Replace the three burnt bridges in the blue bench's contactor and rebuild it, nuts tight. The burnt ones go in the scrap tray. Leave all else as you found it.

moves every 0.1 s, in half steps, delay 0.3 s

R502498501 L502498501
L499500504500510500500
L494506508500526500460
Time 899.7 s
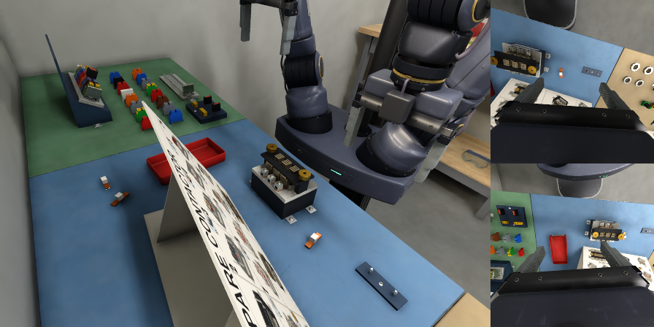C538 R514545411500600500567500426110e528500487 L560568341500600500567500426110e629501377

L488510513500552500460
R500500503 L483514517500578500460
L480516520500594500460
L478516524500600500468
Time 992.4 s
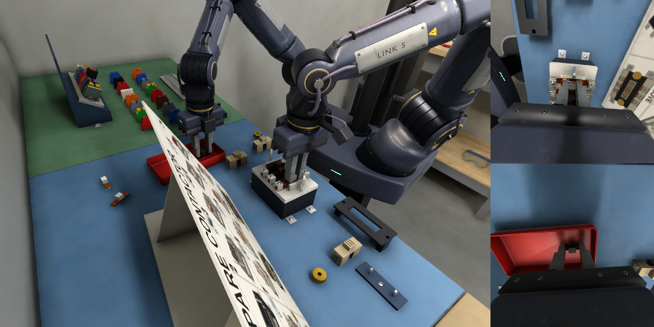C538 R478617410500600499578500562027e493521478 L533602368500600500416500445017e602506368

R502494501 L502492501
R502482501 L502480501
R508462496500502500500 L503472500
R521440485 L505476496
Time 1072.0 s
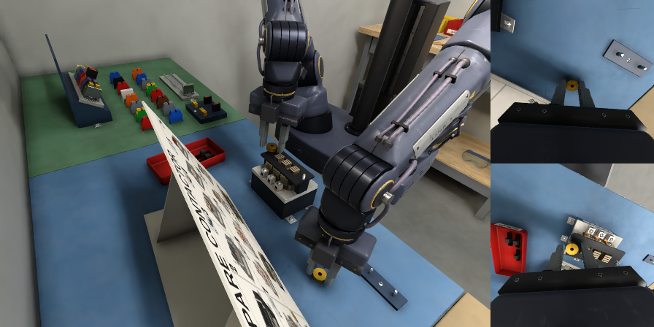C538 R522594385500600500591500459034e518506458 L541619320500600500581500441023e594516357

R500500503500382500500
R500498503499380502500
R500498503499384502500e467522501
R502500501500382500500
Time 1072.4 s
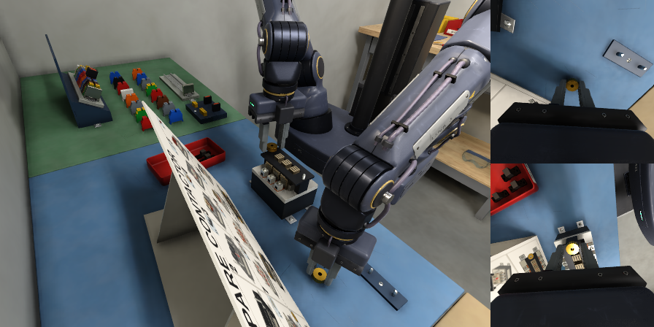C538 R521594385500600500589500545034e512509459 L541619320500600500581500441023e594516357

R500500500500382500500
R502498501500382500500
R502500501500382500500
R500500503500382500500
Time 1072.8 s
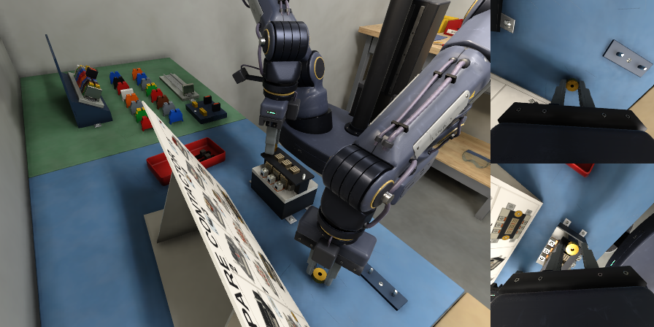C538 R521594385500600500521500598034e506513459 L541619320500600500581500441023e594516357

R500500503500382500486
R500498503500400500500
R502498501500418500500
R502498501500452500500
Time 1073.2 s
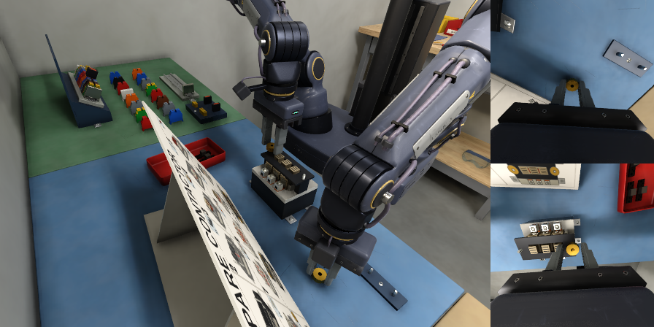C538 R521594385500600500437500577034e500518459 L541619320500600500581500441023e594516357

R502500501
R500500503500498500500
hold
R500500503500500500496
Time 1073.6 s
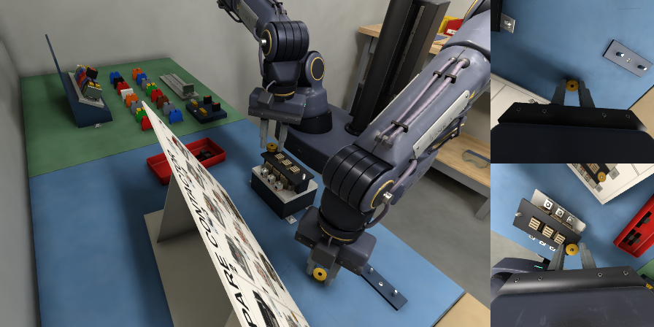C538 R521594385500600500404500529024e496522458 L541619320500600500581500441023e594516357

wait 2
R500500503500534500500e501498498
R502500501500568500500
R502500501500594500500
R502500501500608500500
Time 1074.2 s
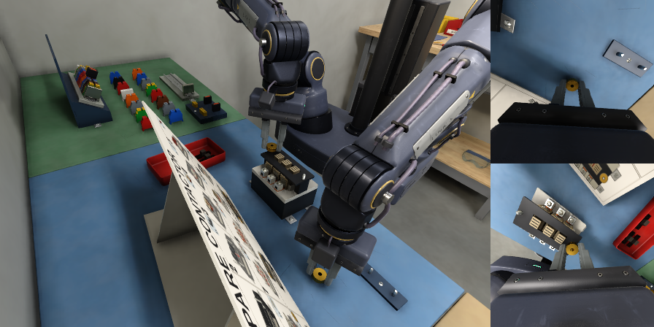C538 R521594385500600500405500531023e496522458 L541619320500600500581500441023e594516357

R502500501500618500500
R502500501500618500500
R502500501500618500500
R502500501500618500500
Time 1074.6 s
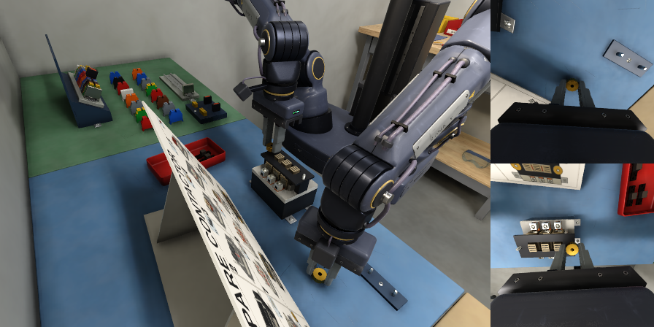C538 R521594385500600500451500587023e500518459 L541619320500600500581500441023e594515357

R502500501500616500500
R502500501500618500500e522488496
R502500501502620501500
R500500500502620501500
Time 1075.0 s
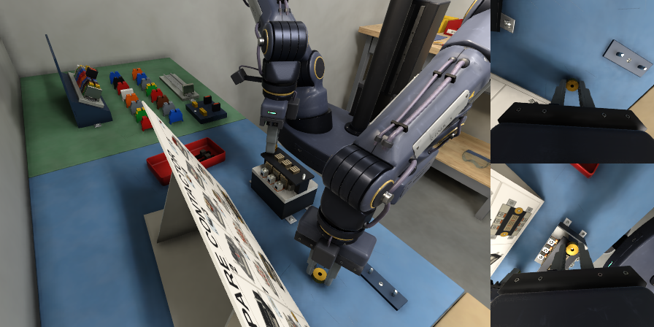C538 R521594386500600500537500593023e507512459 L541619320500600500581500441023e594516357

R500500500500618500500
R500500500499618502500
R500500500499620502500
R500500500499618502500
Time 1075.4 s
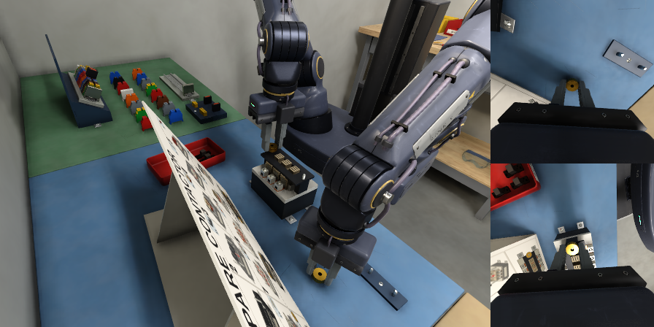C538 R521594386500600500595500530023e513509459 L541619320500600500581500441023e594516357

R500500500499616502500
R500500500500618500500
R500500500500622500500
R500500500499618502500
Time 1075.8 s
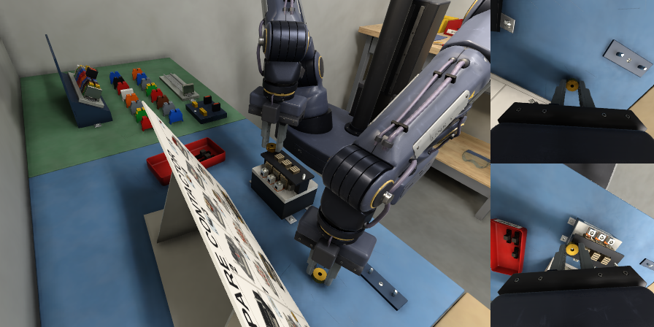C538 R522594386500600500584500445023e519506458 L541619320500600500581500441023e594516357

R500500500500618503500
R500500500500620500500
R499500502500618500500e517496493
R499500502500616500500
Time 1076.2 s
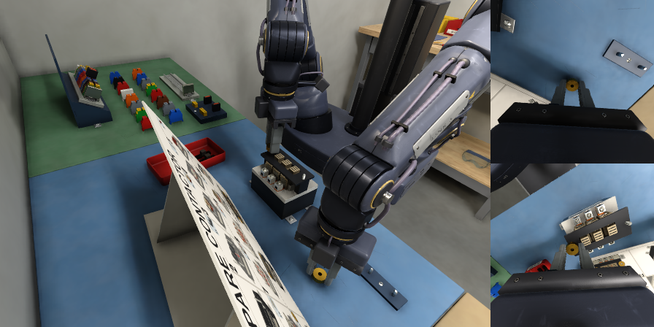C538 R522594385500600500509500400023e524504457 L541619320500600500581500441023e594516357

R499500502500602500500
R499500502502584501511
R499500502502546501500
R500500503500508500500
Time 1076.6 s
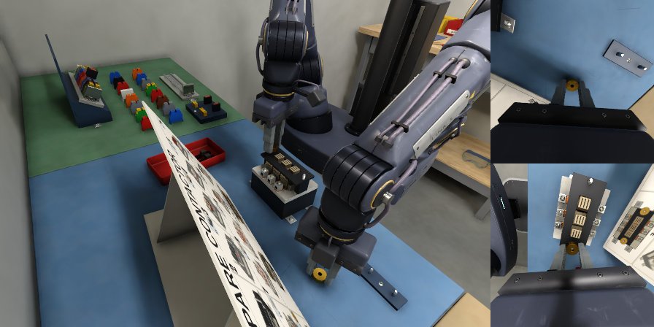C538 R522594385501600500430500428023e529502456 L541619320500600500581500441023e594516357

R500500503500470500500
R502500501500436500500
R502500501500408500500
R500498503500390500500
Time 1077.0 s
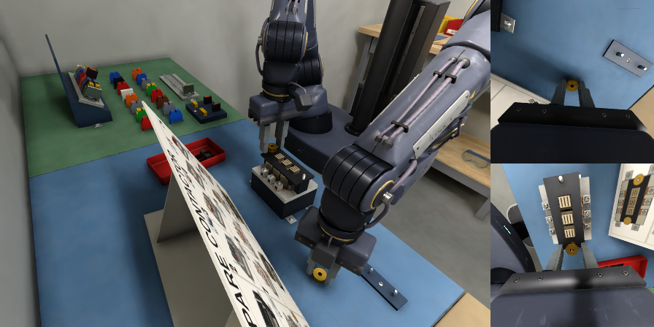C538 R521594385500600500414501448034e532502455 L541619320500600500581500441023e594516357

R500498503500382500500
R502500501498380499500
R502500501500382500500
R500498503500380500500
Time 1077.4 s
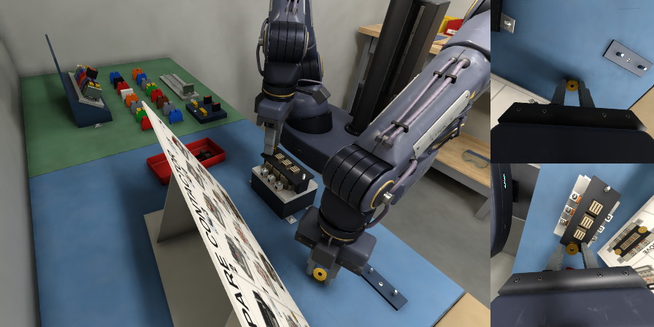C538 R521594385500600501470501405034e528503456 L541619320500600500581500441023e594516357

R500498503500382500500
R500500503500382500500
R502500501500382500500
R502498501500382500500e466516503
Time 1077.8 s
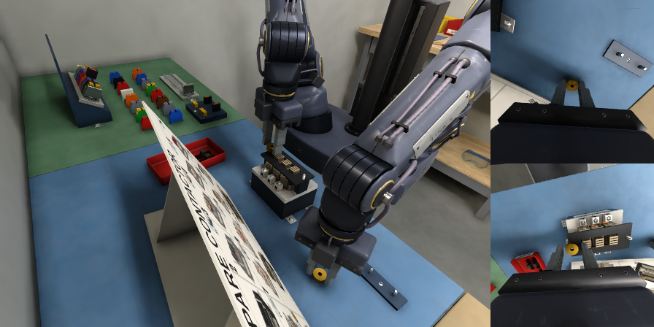C538 R521594385500600500555500417034e522505457 L541619320500600500581500441023e594516357

R502498501500382500500
R499500502500382500500
R502500501500382500500
R502500501500382500500
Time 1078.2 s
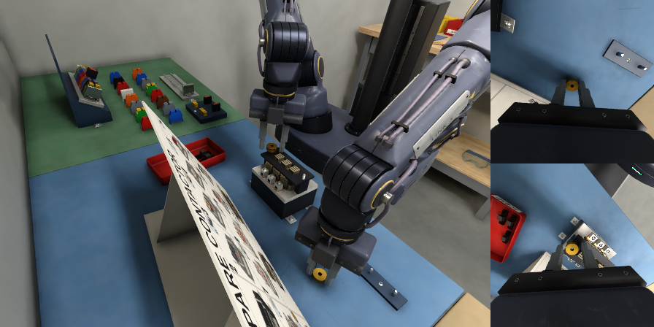C538 R521594385500600500600500491034e516507458 L541619320500600500581500441023e594516357

R500498503500384500500
R500498503500380500500
R502500501500380500500
R502500501500380500500
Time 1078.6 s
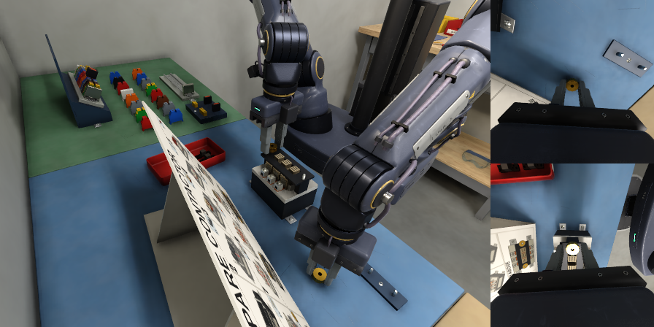C538 R521594385500600500570500571034e511510459 L541619320500600500581500441023e594516357

R500498503500380500500
R500498503500380500500e465528497
R502500501500382500500
R502500501500384500486
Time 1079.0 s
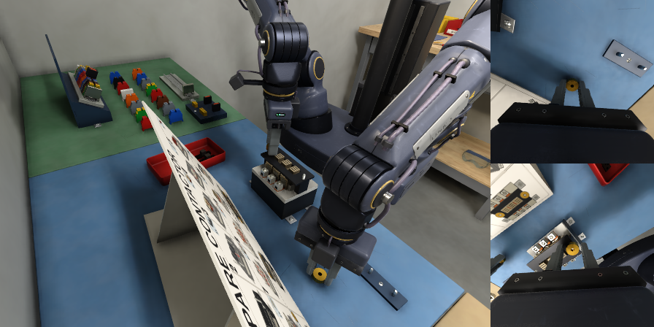C538 R521594385500600500488500599034e505514459 L541619320500600500581500441023e594516357

R502500501500396500500
R502498501500420500500
R500498503500452500500
hold
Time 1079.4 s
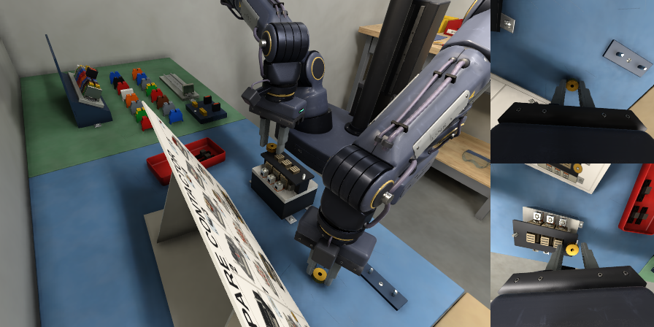C538 R521594385500600500416500555034e498520458 L541619320500600500581500441023e594516357

R500500503
hold
R500500503500500500496
hold
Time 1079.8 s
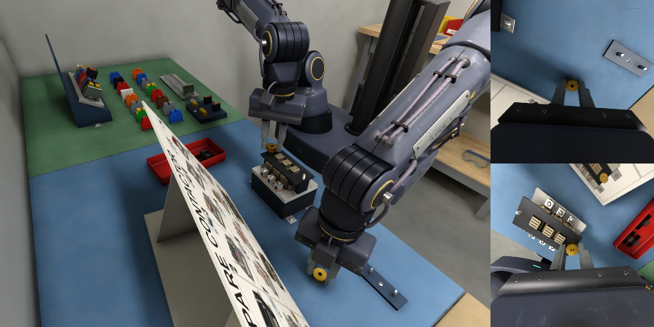C538 R521594385500600500404500528024e496522458 L541619320500600500581500441023e594516357

hold
R500500503500534500500
R500500503500568500500
R502500501500596500500
R502500501500612500500
R502500501500618500500e523480502
R502500501500620500500
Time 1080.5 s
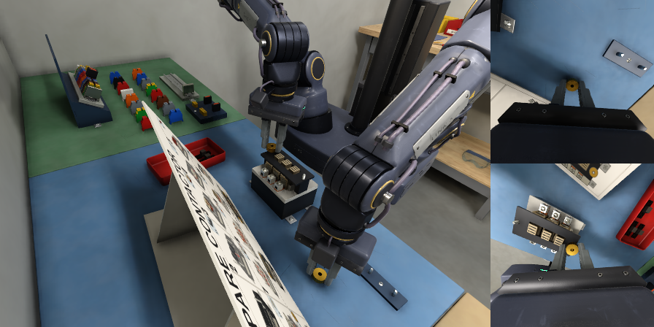C538 R521594385500600500413500550023e497520458 L541619320500600500581500441023e594516357

R502500501500620500500
R502500501500618500500
R502500501499616502500
R502500501499618502500
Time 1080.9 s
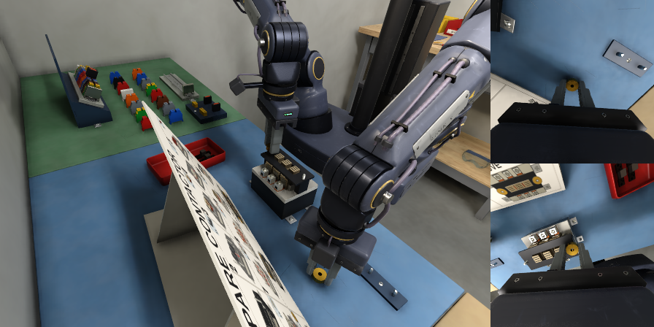C538 R521594385500600500482500598023e503515459 L541619320500600500581500441023e594516357

R502500501500618500500
R500500500500620500500
R501500498500618500500
R501500498500618500500
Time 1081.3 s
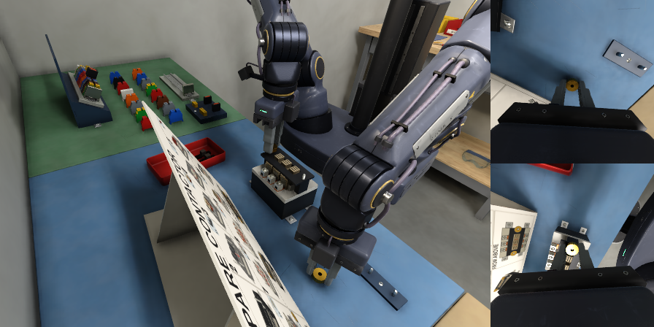C538 R521594386500600500565500576023e510511459 L541619320500600500581500441023e594516357

R500498500500616500500e518492496
R500498500499618502500
R500498500499620502500
R500498500499622502500
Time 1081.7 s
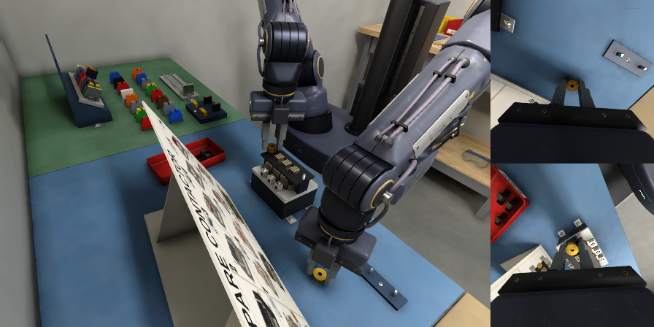C538 R521594386500600500600500497023e516507458 L541619320500600500581500441023e594516357

R500498500500622500500
R500498500500620500500
R500498500499620502500
R500498500499618502500
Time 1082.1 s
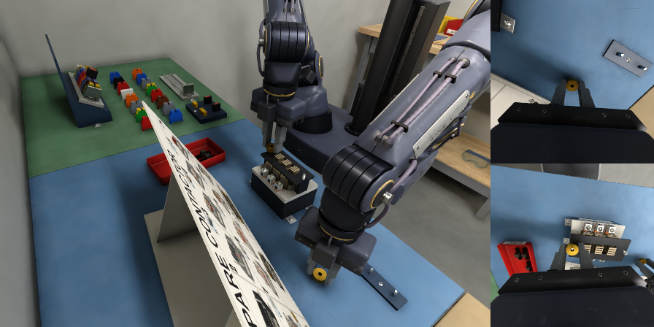C538 R522594386500600500561500421023e521505458 L541619320500600500581500441023e594516357

R499498502500618500500
R499498502500616500500
R499498502502600501500
R499498502502582501511
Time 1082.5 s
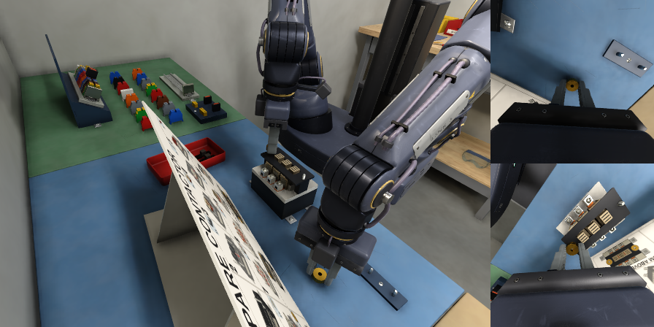C538 R522594385500600500476500403023e527503457 L541619320500600500581500441023e594516357

R499498502500546500500
R500498503500508500500
R500498503500468500500
R502500501500436500500
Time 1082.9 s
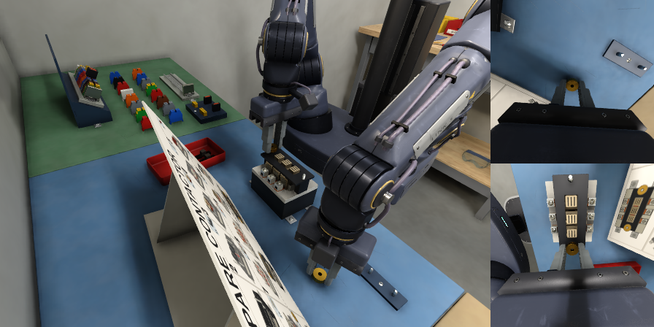C538 R522594385500600500416501446023e532502455 L541619320500600500581500441023e594516357

R500500503500410500500
R500500503500392500500e468508507
R500498503499382502500
R502498501500380500500
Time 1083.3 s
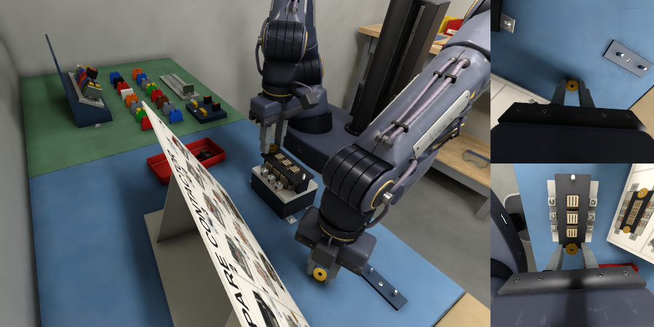C538 R521594385501600500427501432034e531502456 L541619320500600500581500441023e594516357

R502498501500380500500
R500500503500382500500
R500500503500382500500
R502500501500382500500
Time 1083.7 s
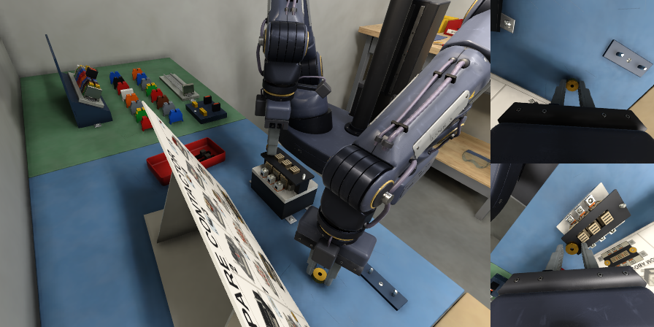C538 R521594385500600500503500400034e525504457 L541619320500600500581500441023e594516357

R502498501500380500500
R500498503500382500500
R500500503500380500500
R502500501500380500500
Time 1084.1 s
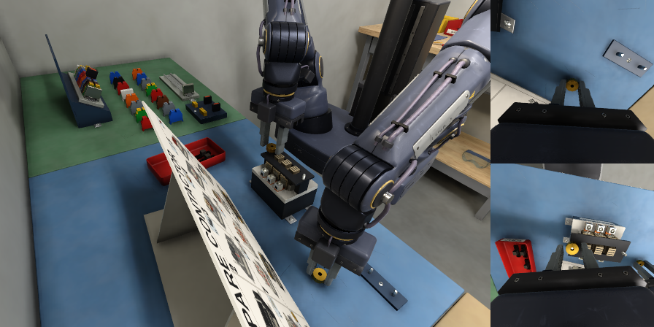C538 R521594385500600500580500440034e519506458 L541619320500600500581500441023e594516357

R502498501500382500500e467518501
R502498501500382500500
R500500503500382500500
R502500501500380500500
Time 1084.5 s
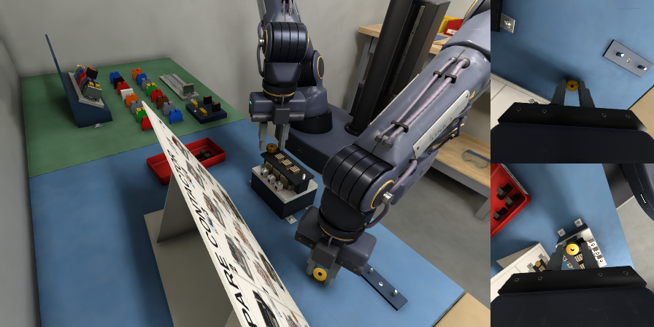C538 R521594385500600500597500524034e514508459 L541619320500600500581500441023e594516357

R502500501500380500500
R500498500500380500500
R500498503500380500500
R500500503500382500500e467528498
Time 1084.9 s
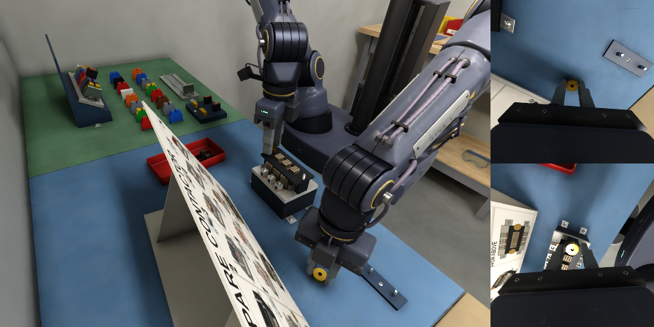C538 R522594385500600500543500590034e508512459 L541619320500600500581500441023e594516357

R500500503500380500500
R502500501498384499480
R502498501498400499500
R500498503500420500500
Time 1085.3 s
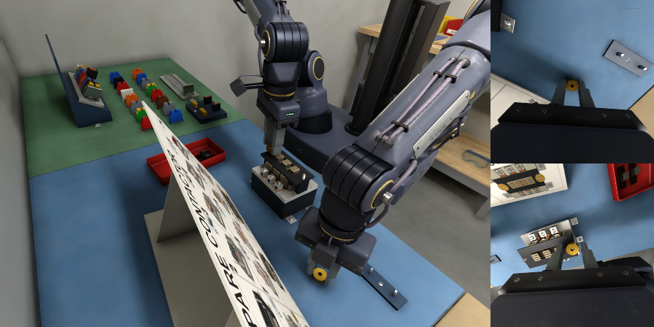C538 R521594385500600500456500590034e501517459 L541619320500600500581500441023e594516357

R502500501500452500500
R502500501
hold
hold
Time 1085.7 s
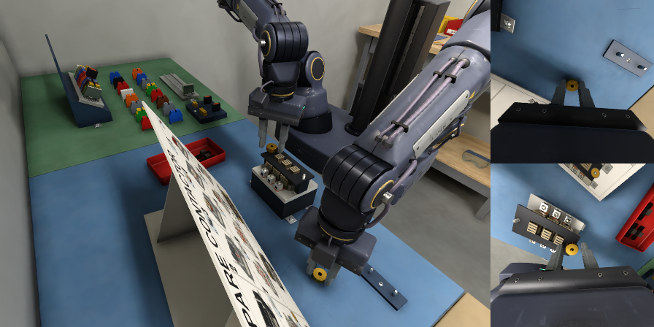C538 R521594385500600500406500535034e496522459 L541619320500600500581500441023e594516357

hold
hold
R500498503499546502500
R500498503499592502500
R502498501500608500500
